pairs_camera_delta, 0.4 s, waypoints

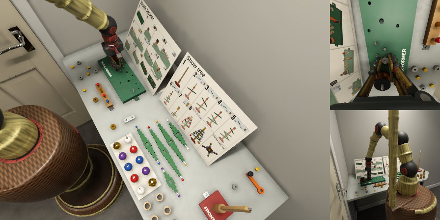R -266 -252 1064, -6 40 92, -84 48 -26, 21. Base. Camera 877, 1 -46 -89

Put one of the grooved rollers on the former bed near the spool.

position x=+0 y=+0 z=+0 rotation rx=+0.0 ry=+0.0 rz=+0.0 grip=+15 | base forward=+0 left=+0 turn_left=+0.0
